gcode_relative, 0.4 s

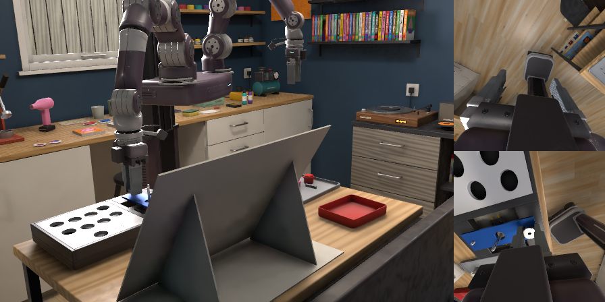R 130 -619 888, -1 -1 -100, -87 48 0, 22. L 379 190 1087, 0 0 -100, 0 -100 0, 94. Base. Camera 736 -1547 1263, -34 91 -25, 94 34 -3

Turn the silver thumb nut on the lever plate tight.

T1 G91 G1 X-0.1 Y-0.1 Z-0.3 A0.1 B-0.2 C-50.1 S0.2
